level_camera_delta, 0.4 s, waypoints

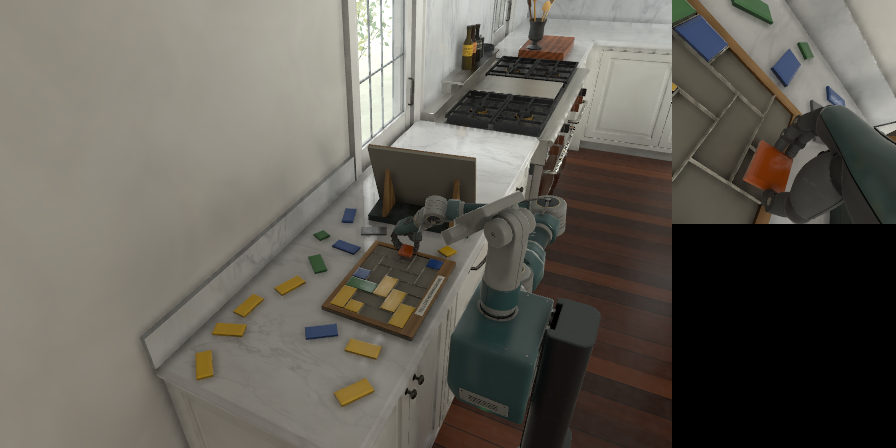R 176 1051 1414, 11 98 20, -86 -1 50, 42, tips 15 17 125, 23 74 125, 6 74 125, -10 43 56, -22 42 51. Base. Camera 1110, -4 55 83, 100 6 0

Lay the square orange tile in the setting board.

R502520503501501499485t501509499i500495500m500496499r500500500l501499501 B500500500
